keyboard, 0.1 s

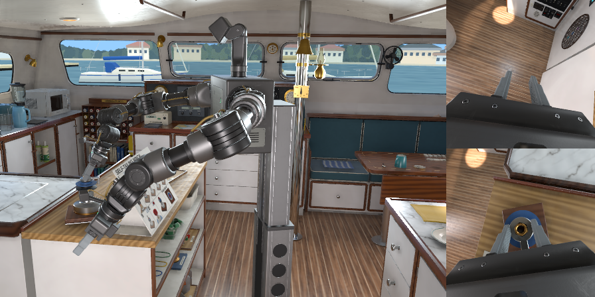R -587 523 1666, -48 86 -16, -31 0 95, 43. L -379 516 1008, -64 77 -1, -1 0 100, 37. Camera 707, 0 23 97, 100 -1 0

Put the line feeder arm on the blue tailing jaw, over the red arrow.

R> f1 x11
